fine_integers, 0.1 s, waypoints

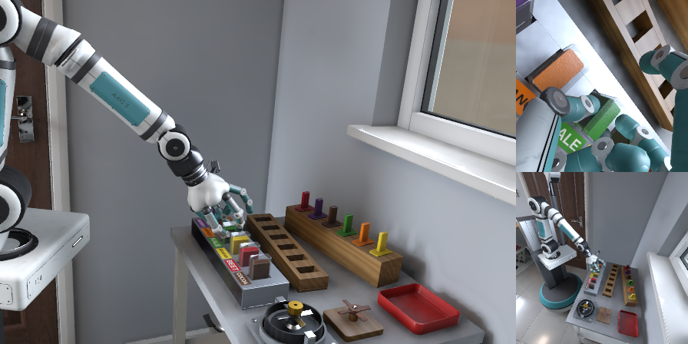R 522 178 87, 52 21 -83, 44 -90 5, 25, tips 0 -17 146, 63 -21 147, 13 18 148, -13 18 147, 20 7 93. Base. Camera 627 -880 559, -5 95 -30, 99 7 8
52161,17833,8692,-28427,-6775,-8820,2470,0,-1742,14595,6284,-2073,14687,1257,1789,14761,-1258,1775,14745,1993,651,9320,0,0,0

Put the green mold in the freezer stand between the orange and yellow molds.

52162,17838,8717,-28431,-6767,-8813,1008,0,-1560,14331,5820,-1915,14688,1053,1386,14581,-1044,1344,14551,2020,644,9395,-32,27,0
